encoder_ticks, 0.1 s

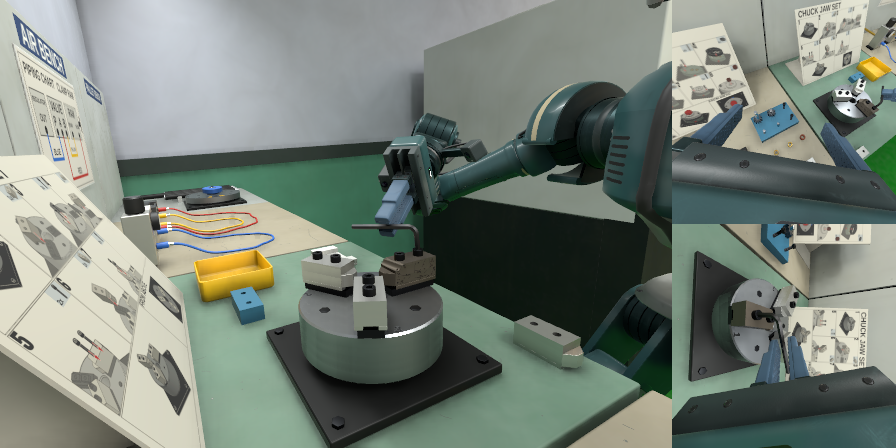R joints 50 47 -41 131 -125 65 -65, 470 -81 153, 63 60 -50, 36 35 87, 12. L joints 55 78 -2 127 -87 90 17, 393 318 318, 76 -25 -60, -40 -91 -13, 110. Torso joints 317. Base. Camera 624 343 263, -19 -95 -24, -98 21 -6
2621,2577,1579,3535,620,2786,1312,12,2676,2939,2028,3494,1061,3071,2243,110,317,0,0,2048

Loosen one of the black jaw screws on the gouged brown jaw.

2633,2590,1586,3546,645,2805,1315,12,2674,2939,2029,3494,1061,3070,2243,110,317,0,0,2048
